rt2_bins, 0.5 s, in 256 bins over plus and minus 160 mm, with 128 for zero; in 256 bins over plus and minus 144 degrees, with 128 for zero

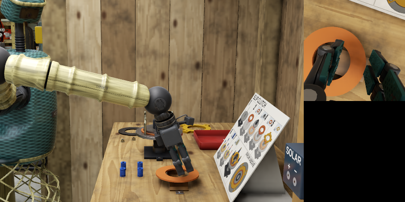R 823 -496 79, 35 19 -92, 19 -97 -13, 47. Base. Camera 881 -1688 512, -13 97 -19, 99 14 1

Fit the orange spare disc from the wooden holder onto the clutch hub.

0 127 120 118 128 128 128 148 128 128 128
